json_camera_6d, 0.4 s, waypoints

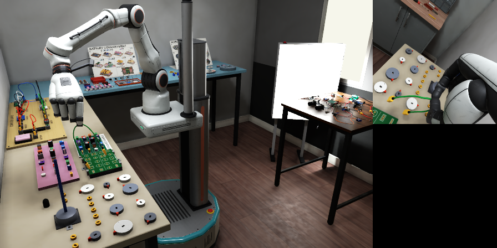R -396 6 1106, 2 93 37, 42 33 -84, 0, tips 24 58 154, 26 75 156, 9 64 89, -14 61 80, -31 59 72. Base. Camera 1516, -2 -92 -39
{"arm": {"position": [-0.396, 0.006, 1.106], "rotation": [0.906, -0.170, 0.387, 0.422, 0.332, -0.843], "gripper": 0.000, "thumb": [0.024, 0.058, 0.154], "index": [0.026, 0.075, 0.156], "middle": [0.009, 0.064, 0.089], "ring": [-0.014, 0.061, 0.080], "little": [-0.031, 0.059, 0.072]}, "base": [0.000, 0.000, 0.000]}

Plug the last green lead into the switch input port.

{"arm": {"position": [-0.419, -0.062, 1.162], "rotation": [0.970, -0.129, 0.206, 0.239, 0.353, -0.905], "gripper": 0.000, "thumb": [0.027, 0.075, 0.145], "index": [0.030, 0.059, 0.146], "middle": [0.009, 0.064, 0.089], "ring": [-0.015, 0.060, 0.080], "little": [-0.030, 0.059, 0.073]}, "base": [0.000, 0.000, 0.000]}
